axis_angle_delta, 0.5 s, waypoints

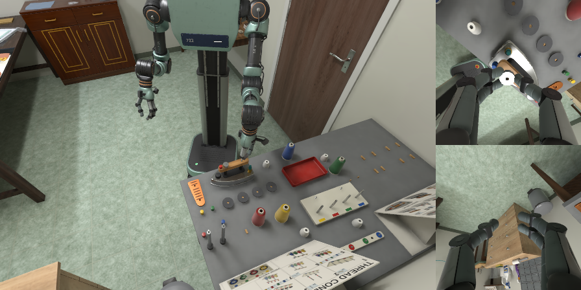R 390 -279 188, 39 -11 -91, 36 93 5, 32, tips 0 -25 145, 12 24 147, -12 24 147. L 568 241 168, 1 0 -100, 94 -34 1, 15, tips 0 17 145, 12 -16 146, -12 -16 146. Base. Camera 1185 195 942, -64 -8 -76, -12 99 0

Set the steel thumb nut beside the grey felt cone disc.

right position: 0.0 0.1 0.0; gripper: 3.2; thumb: 0.0 0.0 0.0; index: 0.0 0.0 0.0; middle: 0.0 0.0 0.0
left position: 0.3 8.6 -5.3; rotation: 0.00 0.00 -1.00 27.3; gripper: 0.1; thumb: 0.0 -2.2 -1.0; index: 0.0 1.7 -0.7; middle: 0.0 1.6 -0.7
base: 0.0 0.0 0.0
